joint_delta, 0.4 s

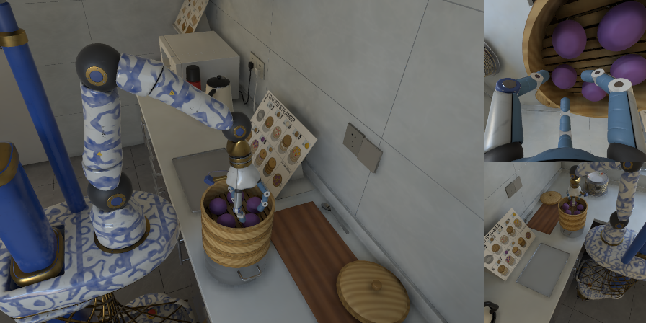R joints -12 2 -27 123 -13 48 -55, 400 -134 273, 7 -20 -98, 67 73 -11, 57, tips 0 -37 147, 32 18 147, -31 18 147. Torso joints 580. Base. Camera 121 -741 968, 31 72 -62, 93 -37 3

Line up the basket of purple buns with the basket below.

R513495502459630604408549t500474500i522513500m476513499 B500500500
